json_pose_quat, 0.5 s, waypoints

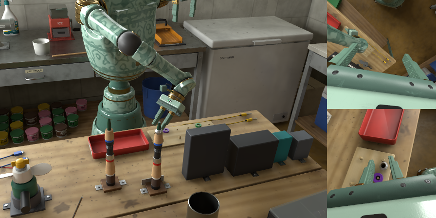R 507 -270 45, -6 -71 -71, -100 9 0, 34. L 412 -18 431, 0 0 -100, 0 100 0, 110. Base. Camera 1258 -1224 827, -53 69 -50, 77 63 5
{"right": {"position": [0.507, -0.270, 0.045], "rotation": [0.283, 0.623, -0.682, 0.259], "gripper": 0.034}, "left": {"position": [0.412, -0.018, 0.431], "rotation": [0.000, 0.001, -1.000, 0.000], "gripper": 0.110}, "base": [0.000, 0.000, 0.000]}

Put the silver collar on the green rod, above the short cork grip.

{"right": {"position": [0.506, -0.270, 0.027]}}
